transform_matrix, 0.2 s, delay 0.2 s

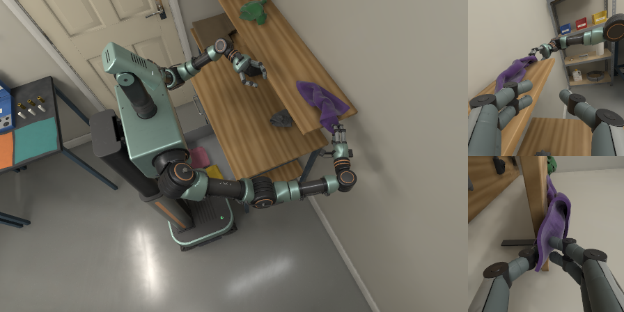R 729 -179 1171, 37 93 -4, 1 4 100, 6, tips 0 -12 146, 12 11 147, -12 11 147. L 523 150 1220, 37 -91 -17, -88 -29 -37, 36, tips 0 27 146, 12 -26 147, -12 -26 147. Base. Camera 183 -608 2148, 10 43 -90, 94 -35 -6
right matrix: -0.928 0.009 0.374 0.729 0.374 0.036 0.927 -0.179 -0.005 0.999 -0.037 1.171; gripper: 0.006; thumb: 0.000 -0.012 0.146; index: 0.012 0.011 0.147; middle: -0.012 0.011 0.147
left matrix: -0.285 -0.884 0.370 0.523 -0.289 -0.289 -0.912 0.150 0.914 -0.367 -0.174 1.220; gripper: 0.036; thumb: 0.000 0.027 0.146; index: 0.012 -0.026 0.147; middle: -0.012 -0.026 0.147
base: 0.000 0.000 0.000

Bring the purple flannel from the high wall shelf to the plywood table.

right matrix: -0.928 0.008 0.373 0.729 0.373 0.036 0.927 -0.179 -0.006 0.999 -0.036 1.167; gripper: 0.000; thumb: 0.000 -0.003 0.146; index: 0.012 0.002 0.147; middle: -0.012 0.003 0.147
left matrix: -0.284 -0.884 0.370 0.523 -0.290 -0.289 -0.912 0.150 0.914 -0.366 -0.174 1.220; gripper: 0.037; thumb: 0.000 0.028 0.145; middle: -0.012 -0.027 0.147
